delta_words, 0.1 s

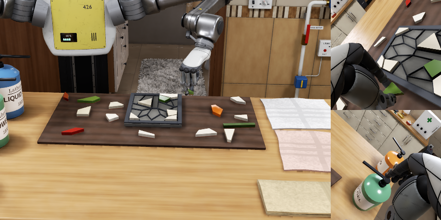R -524 411 1431, 0 100 0, 13 0 -99, 104, tips 9 -10 133, 25 112 135, 7 113 135, -11 113 131. L 91 647 1519, 1 100 -1, 56 0 83, 4, tips 16 -36 134, 18 -64 136, 7 -48 69, -11 -46 61. Base. Camera 733, 1 43 90, 100 -1 0

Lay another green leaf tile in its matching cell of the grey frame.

R tipaway 0 L left 50 down 11 away 9 tipaway 1 cw 19 tipleft 1 close 4t500490497i501511497m500500499r500500499 B500500500
